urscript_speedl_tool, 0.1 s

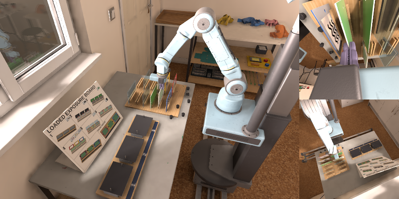R 70 777 1030, -1 100 0, -96 -1 29, 2. Base. Camera 1665, -1 65 76, 100 1 0

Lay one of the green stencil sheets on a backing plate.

speedl(in_tool([0.083, 0.002, -0.251, 0.00, 0.00, 0.00]), a=5)
rq_move(253)
set_base([0.000, 0.000, 0.00])
